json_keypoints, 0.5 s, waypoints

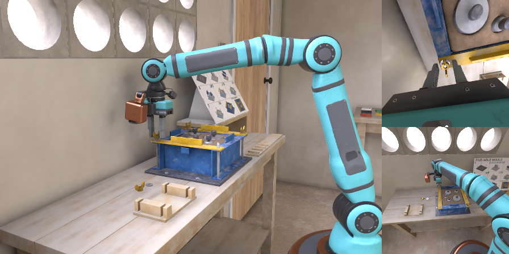R 763 185 127, 0 0 -100, -98 19 0, 33. Camera 304 1252 385, 29 -94 -20, -96 -30 -1
{"arm": {"points": [763.4, 184.7, 247.3, 789.5, 179.7, 127.3, 737.4, 189.5, 127.3]}}

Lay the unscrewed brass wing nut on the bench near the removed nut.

{"arm": {"points": [763.9, 184.8, 249.3, 773.2, 182.7, 129.3, 753.6, 186.5, 129.3]}}
